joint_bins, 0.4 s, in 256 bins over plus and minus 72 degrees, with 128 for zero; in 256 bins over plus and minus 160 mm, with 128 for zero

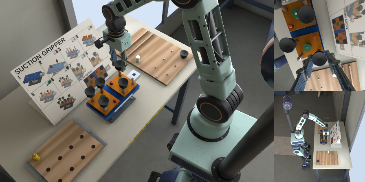R joints 10 23 -2 111 1 46 -95, 469 -94 980, 0 0 -100, 99 -14 0, 40. Torso joints 385. Base. Camera 43 483 1794, 29 -50 -82, -86 -51 0

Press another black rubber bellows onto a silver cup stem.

128 130 128 128 128 126 128 57 128 128 128 128
